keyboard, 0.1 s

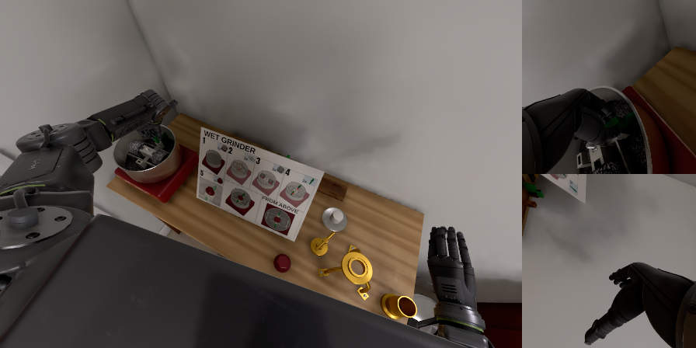R 400 477 90, 69 40 61, -38 -51 77, 81, tips 13 -10 103, 18 89 104, 3 90 105, -11 90 102, -24 88 86. L -398 617 535, 3 99 -10, 91 -7 -42, 7, tips 13 -29 104, 20 -49 105, 5 -50 105, -9 -36 47, -18 -35 43. Base. Head 19 59. Camera 781, 0 86 51, 100 0 0

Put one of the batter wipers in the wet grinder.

L> d1 f1 s1 x7
